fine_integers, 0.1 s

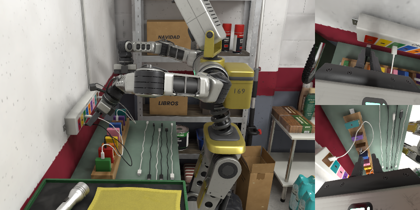R 448 -179 267, -1 17 -98, -100 -4 0, 25. L 535 167 227, 64 3 -76, 4 -100 0, 15. Base. Camera 197 1208 703, 6 -93 -35, -100 -6 0
44844,-17920,26688,-21766,20845,1905,2467,53478,16679,22704,-29368,-650,-10733,1476,0,0,0

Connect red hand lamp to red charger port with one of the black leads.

44875,-17886,26659,-21767,20844,1914,2467,55181,16690,22604,-29399,-659,-10736,22,5,3,-1
